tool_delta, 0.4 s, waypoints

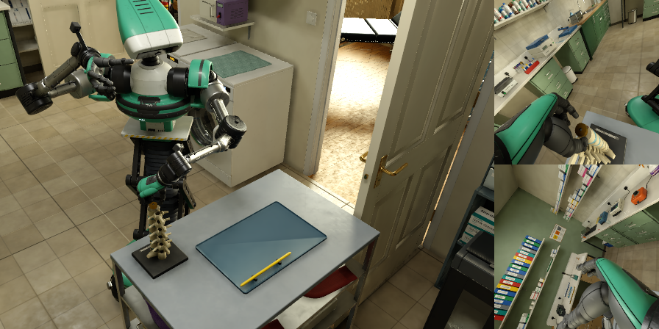R -337 489 1160, 94 -10 -32, -29 24 -92, 96, tips 15 -12 123, 21 106 124, 4 106 125, -13 107 122, -28 104 102. L -276 930 1137, 0 98 18, 100 1 -1, 24, tips 15 -19 125, 15 -74 126, 6 -44 74, -10 -41 66, -21 -39 60. Base. Camera 1190, 3 56 83, 100 -5 0

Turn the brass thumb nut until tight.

R500500500 L499501501509511458491t501495499i501506499m500500500r500500500l500500499 B500500500
